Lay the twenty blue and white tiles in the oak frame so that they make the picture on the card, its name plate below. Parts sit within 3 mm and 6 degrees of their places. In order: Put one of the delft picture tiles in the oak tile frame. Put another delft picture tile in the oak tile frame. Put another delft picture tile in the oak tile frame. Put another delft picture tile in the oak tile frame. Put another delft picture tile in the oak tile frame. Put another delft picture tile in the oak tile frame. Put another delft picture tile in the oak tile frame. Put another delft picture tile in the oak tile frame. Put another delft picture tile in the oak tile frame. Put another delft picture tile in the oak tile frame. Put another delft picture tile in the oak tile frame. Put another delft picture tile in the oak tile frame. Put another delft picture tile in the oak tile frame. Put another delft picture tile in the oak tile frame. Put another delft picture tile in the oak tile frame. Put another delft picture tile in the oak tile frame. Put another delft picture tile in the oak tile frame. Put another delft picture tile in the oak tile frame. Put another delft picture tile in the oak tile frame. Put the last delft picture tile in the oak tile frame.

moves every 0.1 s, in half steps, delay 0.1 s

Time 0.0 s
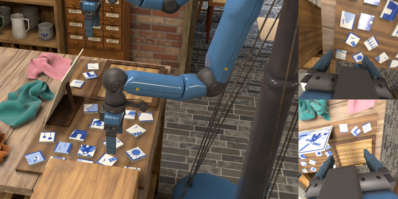C534 R453677633500600500514500599094e529644639 L485715505500600500514500599094e560669531

hold
R500498498500498500500
R498498498500494500500
R494492494500482500500
R488486488500464500500
R482478478500444500500
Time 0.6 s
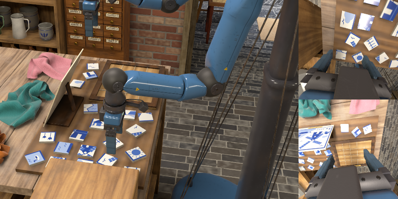C534 R452675631500600500499500600094e527642638 L485715505500600500514500599094e560669531

R473472473500424500500
R467466469500410500500
R467464465500402500500
R465462463500400500500
R465462465500400500500
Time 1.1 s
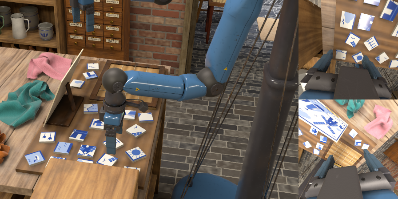C534 R443667623500600500425500566094e519631633 L485715505500600500514500599094e560669531

R465462465500398500500
R465464465500398500500
R465464467500402502500
R469464467500406502500
R473470473500420500500
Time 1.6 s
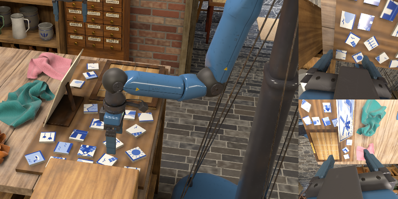C534 R434657613500600500402500478094e511613628 L485715505500600500514500599094e560669531

R480476478500438500500
R488484486500460500500
R494492494500480500500
R496496498498492502500
hold
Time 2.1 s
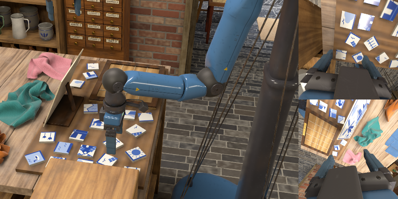C534 R430653610500600501415501447094e508604626 L485715505500600500514500599094e560669531

R500500500500500500500
R502500500
hold
hold
L502496500
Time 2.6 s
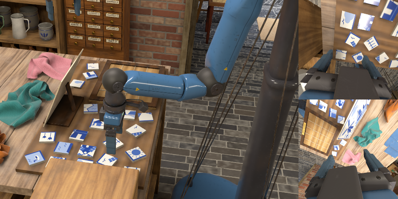C534 R430653610500600500416500447094e508604626 L485715505500600500514500599094e560669531

R504502502500502500500 L502486500
R508508504500506500500 L500474500500500500472
R522522510498518500500 L500466500
R536536515498530500500 L500468500
R556556521496544498500 L500476502
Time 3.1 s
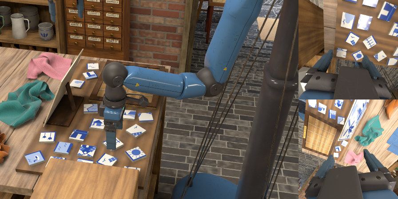C534 R435658611500600499409500458094e511615627 L485709505500600500514500599094e559669530

R573570526494556498500 L500484502
R585580532494564498500
R589582532494568498500 L502496500
R591578532496568500500
R595574534496566500500
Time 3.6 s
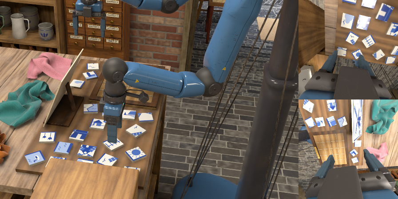C534 R457679619498600494401499516094e532647634 L485706506500600500514500599066e558668530

R599566534496562500500
R603558536496560500500
R609552538498556500500
R611544538500554498500
R613536538502552498500
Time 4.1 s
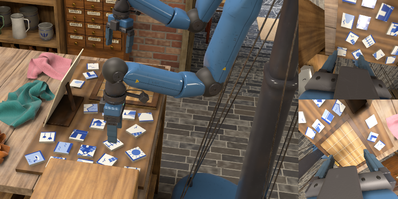C534 R486694629494600494425500567094e563666641 L485706506500600500514500599066e558668530

R615530537502548498500
R619526537502548498500
R619522537502546496500
R619520537502544494500
R619518539502544494500
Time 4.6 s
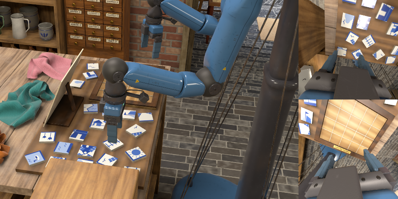C534 R518701640494600498462500593094e596671644 L485706505500600500514500599066e558668530

R619516539502544496500
R619514537502544496500
R615514535500542494500
R607512534500538494500
R587510526500530496500
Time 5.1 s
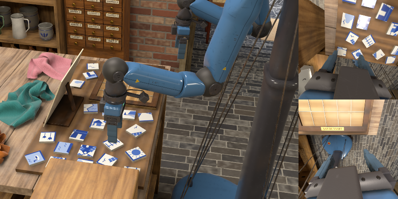C534 R550705650498600500502500600094e628664639 L485706506500600500514500599066e558668530

R562506519502522496500
R536504511502514496500
R516502506500506498500 L498500500
R506502502
R502500500500500500500
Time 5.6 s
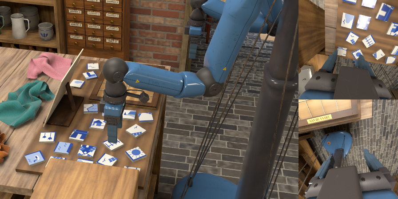C534 R560706653500600500513500599094e636660633 L485706505500600500514500599066e558668530

R500500500
hold
B500500499
B498503492
B495508478
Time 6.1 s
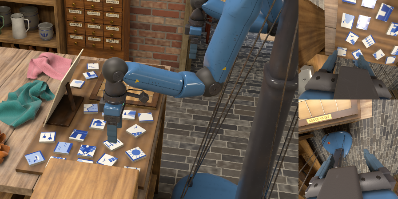C534 R560706653500600500514500599094e636660633 L485706506500600500514500599066e558668530

B491514463
B489519450
B487524440
B485527432
B484527429
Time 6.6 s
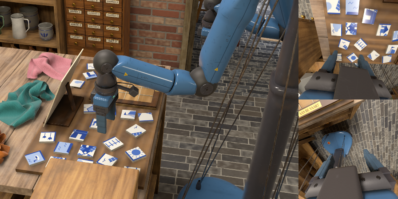C534 R578706649500600500533500594094e649660614 L475706520500600500534500594066e552668529

B485526431
B487525435
B488522443
B490517453
B493512467
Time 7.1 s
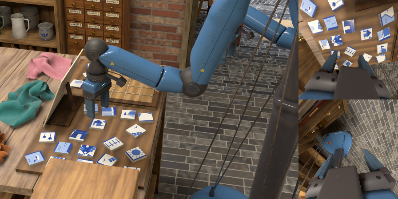C534 R597706639500600500554500584094e659660589 L467706538500600500554500584066e544668529

B497506482
hold
hold
hold
hold
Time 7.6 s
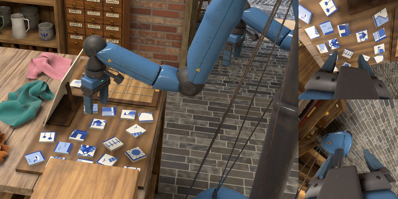C534 R600706639500600500557500582094e660660586 L467706541500600500557500582066e543668530

hold
hold
R500502498 L500504498
R500514500e500514500 L500514500e500514500
R500530502e500532500 L500528502e500532500
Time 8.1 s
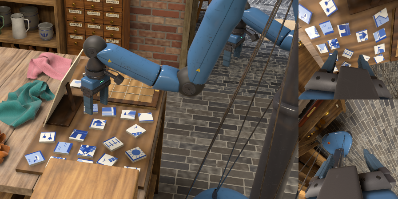C534 R600707638500600500557500582094e660660586 L467707540500600500557500582066e543668530

R500544502e500542500 L500542502e500542500
R500552502e500542498 L500552502e502542500
R500550500e502540498 L500550500e502542500
R500540498e502540500 L500542498e500542500
R500538498e500540500 L500538498e500540500
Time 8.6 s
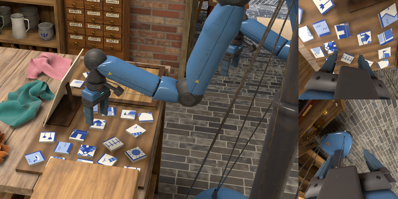C534 R600720638500600500557500582094e660672586 L467721541500600500557500582066e543681530

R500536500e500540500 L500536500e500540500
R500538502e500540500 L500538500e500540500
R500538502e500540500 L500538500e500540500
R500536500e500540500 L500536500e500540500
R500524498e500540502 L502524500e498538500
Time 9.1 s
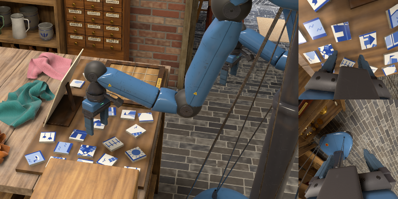C534 R600730638500600500557500582094e660681586 L467730541500600500557500582066e543690530

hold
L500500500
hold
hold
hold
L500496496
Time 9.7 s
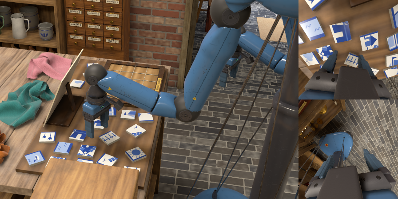C534 R600732638500600500557500582094e660686586 L467732541500600500557500582066e543694530

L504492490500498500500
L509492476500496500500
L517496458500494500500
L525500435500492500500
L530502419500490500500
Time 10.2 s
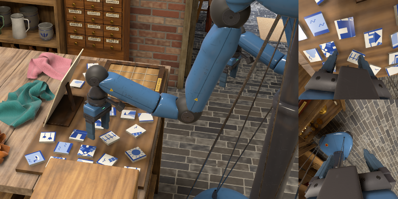C534 R600732638500600500557500582094e660686586 L469731534500600500554500584066e547695527

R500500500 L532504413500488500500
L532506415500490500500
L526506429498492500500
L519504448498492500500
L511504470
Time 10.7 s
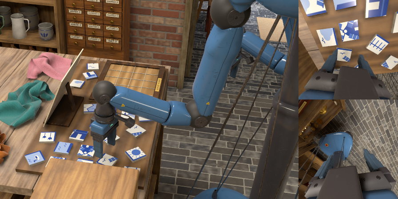C534 R600732638500600500557500582094e660686586 L477732512500600500546500589066e553696524

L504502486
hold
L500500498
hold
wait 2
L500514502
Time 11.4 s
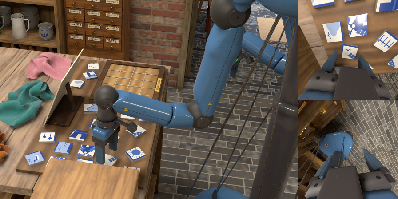C534 R600732638500600500557500582094e660686586 L478733509500600500545500589066e553696524

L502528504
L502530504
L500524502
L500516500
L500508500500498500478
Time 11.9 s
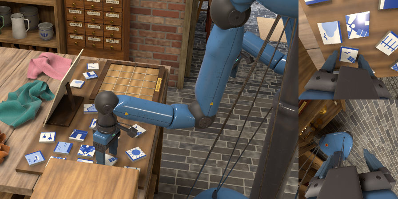C534 R600732638500600500557500582094e660686586 L478739510500600500545500589066e555697525

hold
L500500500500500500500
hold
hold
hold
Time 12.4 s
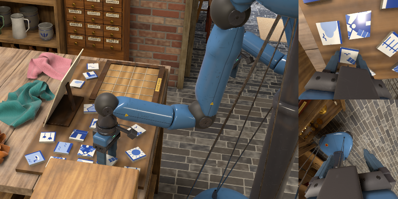C534 R600732638500600500557500582094e660686586 L478740510500600500544500590054e555697525

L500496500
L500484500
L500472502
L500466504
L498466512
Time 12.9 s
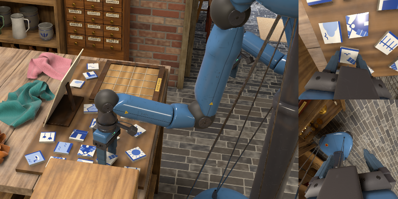C534 R600732638500600500557500582094e660686586 L478735510500600500544500590054e554697525

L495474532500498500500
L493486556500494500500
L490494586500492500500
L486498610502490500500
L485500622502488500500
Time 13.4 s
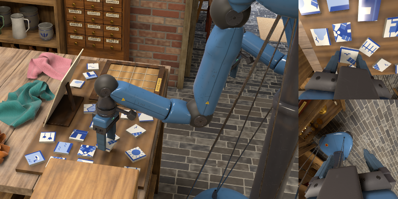C534 R600732638500600500557500582094e660686586 L476731529500600500539500592054e552696527

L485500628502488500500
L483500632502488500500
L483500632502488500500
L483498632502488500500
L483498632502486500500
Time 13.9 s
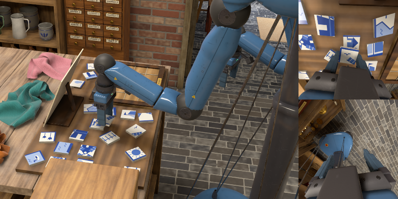C534 R600732638500600500557500582094e660686587 L472731561500600500530500596054e545695533

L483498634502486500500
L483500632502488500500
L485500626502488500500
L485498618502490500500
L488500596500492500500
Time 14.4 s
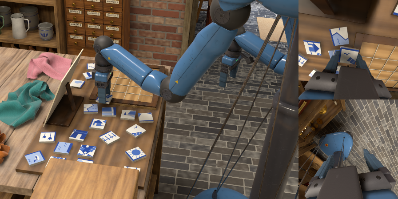C534 R600732638500600500557500582094e660686586 L468731599501600500517500598054e530686552

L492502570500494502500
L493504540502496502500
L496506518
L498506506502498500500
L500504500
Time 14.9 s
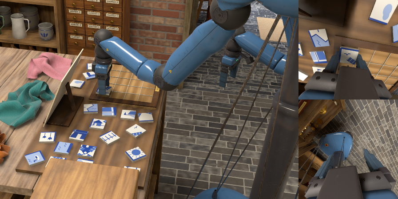C534 R600732638500600500557500582094e660686586 L466733610500600500514500599054e527683558

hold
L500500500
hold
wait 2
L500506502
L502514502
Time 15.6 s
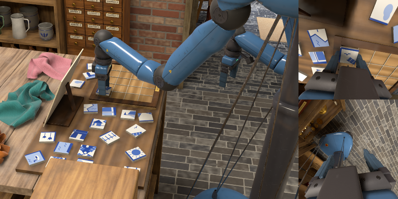C534 R600732638500600500557500582094e660686586 L466733610500600500513500599054e527683558

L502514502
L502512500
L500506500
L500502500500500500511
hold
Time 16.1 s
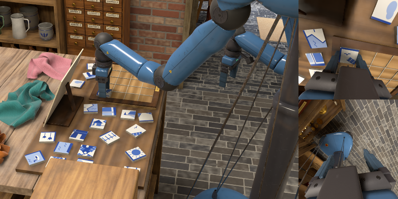C534 R600732638500600500557500582094e660686586 L466736610500600500513500599054e527683558

L500500500
hold
hold
hold
L500498500
L500490500
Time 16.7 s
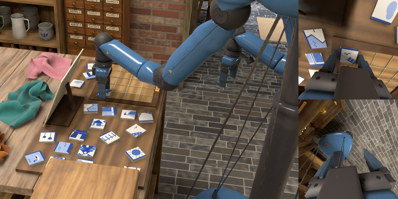C534 R600732638500600500557500582094e660686586 L466736610500600500513500599065e527683558

L500482498
L498480494
L496480488500496500500
L485486468500490500500
L475494447500482500500
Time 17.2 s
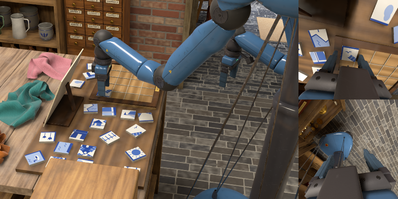C534 R600732638500600500557500582094e660686586 L465732608500600500511500599065e527683557

L466508427500476500500
L462516419500474500500
L466518427500478500500
L473512445498482500500
L483504466498488500500
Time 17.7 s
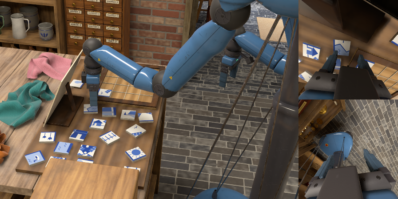C534 R600732638500600500557500582094e660686586 L456734589500600501491499600065e525685549

L494500484
hold
L500500500500500500500
hold
hold
hold
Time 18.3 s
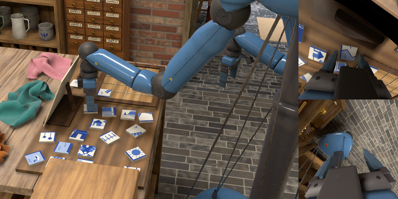C534 R600732638500600500557500582094e660686586 L455735586500600500487500599065e525685548

L500510500
L500520500
L500520498
L500516498
L500510500
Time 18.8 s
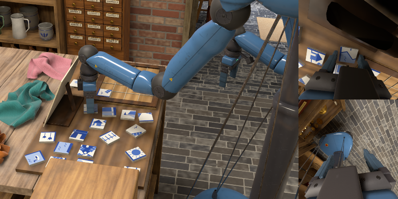C534 R600732638500600500557500582094e660686586 L455739586500600500487500599065e525685548

L502504500500500500479
hold
L500500500
hold
L500500500
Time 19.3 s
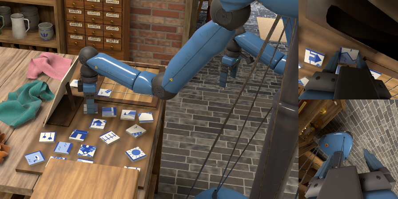C534 R600732638500600500557500582094e660686586 L455740586500600500487500599054e525685548

hold
L500498500
L500484500
L500470500
L504466502500498500500
L508466506500494500500
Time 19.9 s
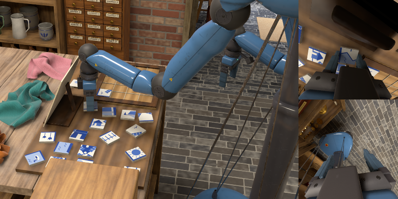C534 R600732638500600500557500582094e660686586 L455735586500600500486500599054e525685548

L522476518500486500500
L537486531500478500500
L559494547500464500500
L575498560500452500500
L586500568500446500500
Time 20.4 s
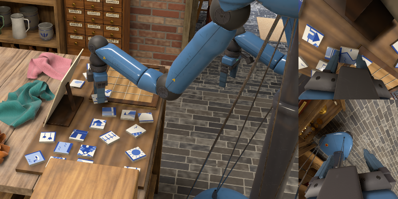C534 R600732638500600500557500582094e660686586 L468731596500600500460500592054e532688550

L588498572500444498500
L590498574500442498500
L590500574502442500500
L592500572502442500500
L590500572500442498500
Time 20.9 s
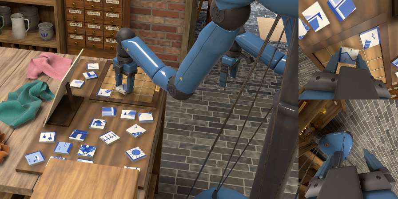C534 R600732638500600500557500582094e660686587 L492731616500600500418500558054e542689555

L586500570500444498500
L579500566502446500500
L565500553502456500500
L549502539500468500500
L527504523500482500500
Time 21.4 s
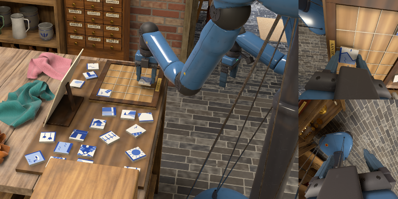C534 R600732638500600500557500582094e660686587 L512731632500600500402500517054e547688562

L512506510502492500500
L504506502
L500506500
hold
hold
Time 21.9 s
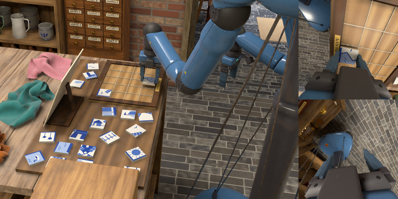C534 R600732638500600500557500582094e660686586 L513733633500600500401500514054e548688562

L500498500
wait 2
L500506498
L502512498
L502514498500498500500
L500510500
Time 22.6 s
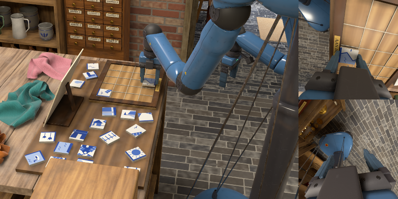C534 R600732638500600500557500582094e660686586 L514735633500600500401500514054e548688562

L500506500
L500502500500500500512
hold
hold
hold
hold
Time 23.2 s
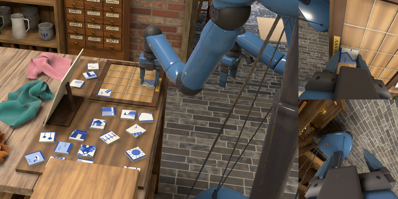C534 R600732638500600500557500582094e660686586 L514736633500600500401500513058e548689561

hold
hold
L500492500
L500484498
L500480496
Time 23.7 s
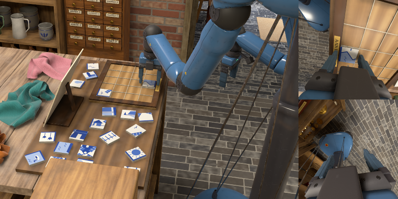C534 R600732638500600500557500582094e660686586 L514735633500600500401500513066e548689561

L498480488500496500500
L495486468500490500500
L495492446498482498500
L492496418498472498500
L490498396500466500500
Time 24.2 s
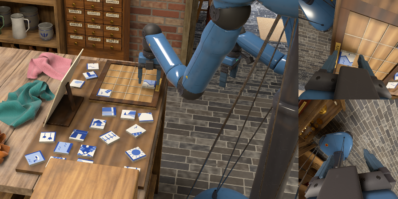C534 R600732638500600500557500582094e660686586 L512731621500600500400500499066e550692554

L487502382500462500500
L487502376500460500500
L487500374498458500500
L487500374498458500500
L485500374498458500500
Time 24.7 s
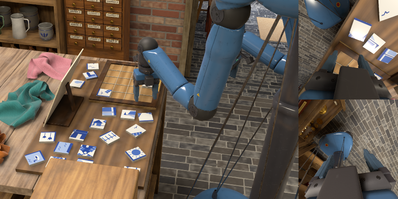C534 R600732638500600500557500582094e659686586 L509731588500600501407501462066e560697532

L485500374498458500500
L487502374498458500500
L487502374498460502500
L485500374498460502500
L485500374498458500500
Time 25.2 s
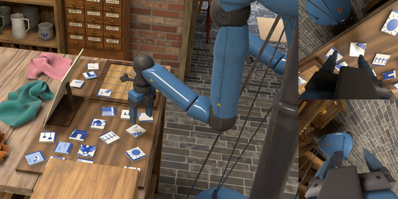C534 R600732638500600500557500582094e660686586 L505731553500600501429501430066e575697522

L485500374498458500500
L485500372498458500500
L485502372498458500500
L487504372496460500500
L487510378496462500500
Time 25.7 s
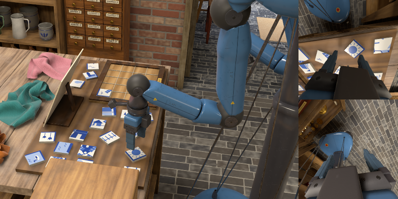C534 R600732638500600500557500582094e660686586 L501731519500600501462501408066e577696528

L488518386498464500500
L490518406498470500500
L492512430498478500500
L495506458498486500500
L498502480
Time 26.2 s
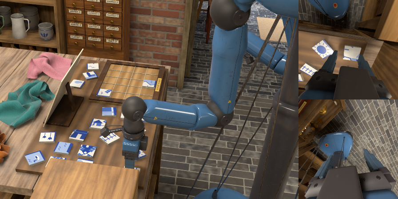C534 R600732638500600500557500582094e660686586 L499735497500600501486501401066e570697529

L498500494498498500500
hold
hold
L500500498
hold
